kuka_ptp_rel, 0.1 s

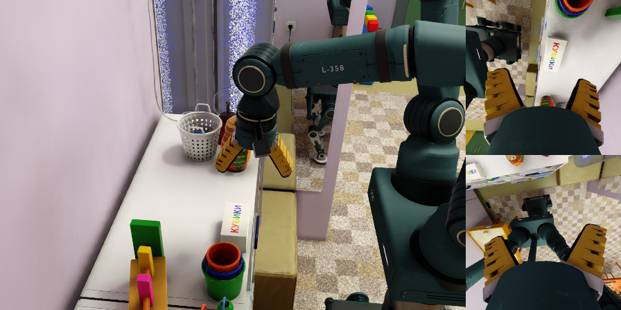R joints -23 4 13 74 -18 114 30, 369 -137 417, 0 0 -100, 0 -100 0, 87. L joints -18 12 -9 99 -19 73 105, 492 195 175, 1 0 -100, 100 0 1, 80. Torso joints 187. Camera 466 868 679, 8 -81 -58, -99 -10 1

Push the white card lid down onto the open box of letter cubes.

R: PTP_REL {A1 0.04, A2 0.08, A3 -0.04, A4 -0.07, A5 -0.01, A6 -0.01, A7 -0.08}
L: PTP_REL {A1 -0.82, A2 -2.55, A3 0.49, A4 1.78, A5 -0.23, A6 1.19, A7 1.03}
L: GRIP(79.2)
